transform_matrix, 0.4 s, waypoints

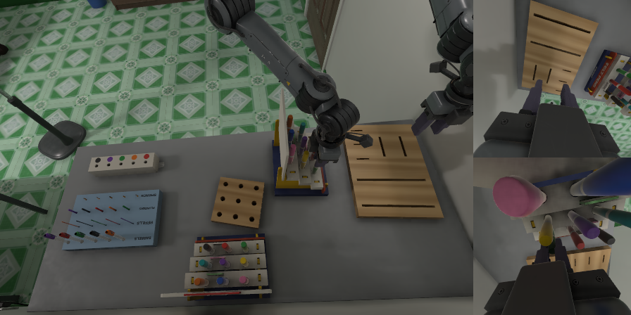R 283 -14 157, 0 0 -100, -100 6 0, 15. L 260 250 253, 0 0 -100, 0 -100 0, 39. Base. Camera 617 -210 838, -47 -7 -88, 3 99 -10
right matrix: -0.056 -0.998 -0.003 0.283 -0.998 0.056 -0.003 -0.014 0.004 0.003 -1.000 0.157; gripper: 0.015
left matrix: 1.000 -0.002 -0.002 0.260 -0.002 -1.000 -0.001 0.250 -0.002 0.001 -1.000 0.253; gripper: 0.039
base: 0.000 0.000 0.000

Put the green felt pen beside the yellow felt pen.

right matrix: -0.057 -0.998 -0.003 0.283 -0.998 0.057 -0.003 -0.014 0.003 0.003 -1.000 0.157; gripper: 0.032
